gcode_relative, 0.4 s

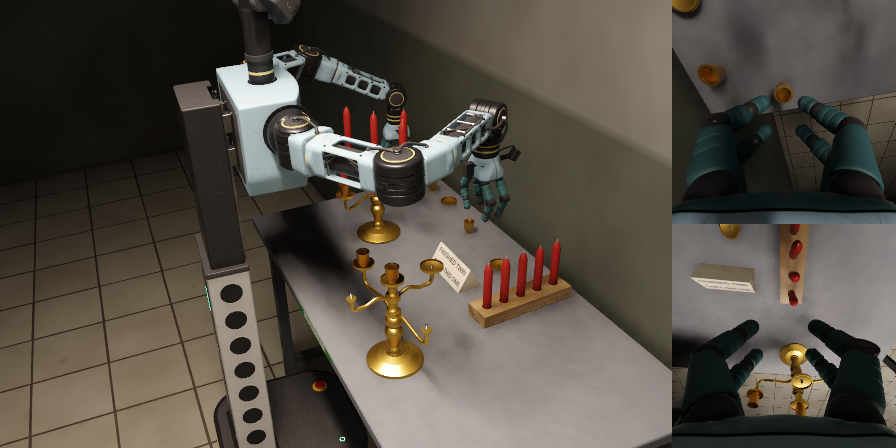R 464 -321 1060, 0 0 -100, 15 -99 0, 50, tips 19 -33 131, 19 33 131, -19 33 131, -19 -33 131. L 529 381 873, -1 0 -100, -99 14 1, 28, tips 19 22 131, 19 -22 131, -19 -22 131, -19 22 131. Base. Camera -214 -1556 1828, 23 84 -50, 95 -30 -7

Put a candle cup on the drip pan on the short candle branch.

T1 G91 G1 X0.0 Y0.0 Z0.0 A0.0 B0.0 C0.0 S50.5
T2 G91 G1 X0.4 Y0.3 Z-10.2 A-0.3 B-0.3 C2.0 S27.9
